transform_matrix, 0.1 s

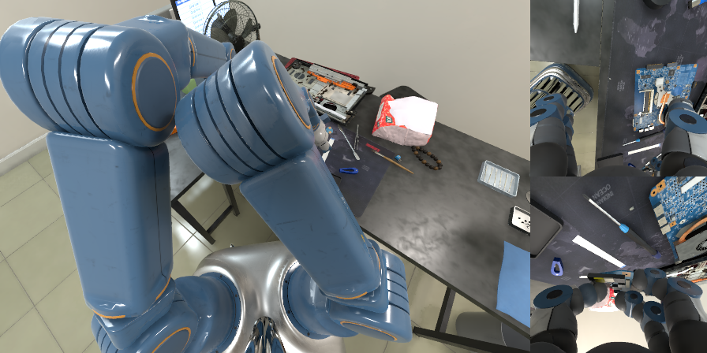R 462 -239 840, 27 -51 -82, 95 26 16, 16, tips 0 -24 107, 16 23 110, -15 6 110. L 529 11 871, 17 -12 -98, 81 -55 21, 115, tips 0 72 116, 15 -71 117, -15 -71 117. Camera 47 -8 1342, 50 -6 -87, -13 -99 0
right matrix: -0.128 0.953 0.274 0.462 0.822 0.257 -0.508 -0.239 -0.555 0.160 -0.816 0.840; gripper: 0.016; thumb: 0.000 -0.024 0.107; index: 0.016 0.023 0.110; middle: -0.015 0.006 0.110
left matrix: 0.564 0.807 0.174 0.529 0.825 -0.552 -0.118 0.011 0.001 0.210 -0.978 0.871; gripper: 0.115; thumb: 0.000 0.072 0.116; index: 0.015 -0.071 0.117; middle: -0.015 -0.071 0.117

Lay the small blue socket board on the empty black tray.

right matrix: 0.094 0.989 0.110 0.412 0.847 -0.022 -0.531 -0.234 -0.523 0.143 -0.840 0.836; gripper: 0.001; thumb: 0.000 -0.021 0.105; index: 0.015 0.019 0.109
left matrix: 0.565 0.807 0.174 0.530 0.825 -0.552 -0.119 0.011 0.001 0.211 -0.978 0.871
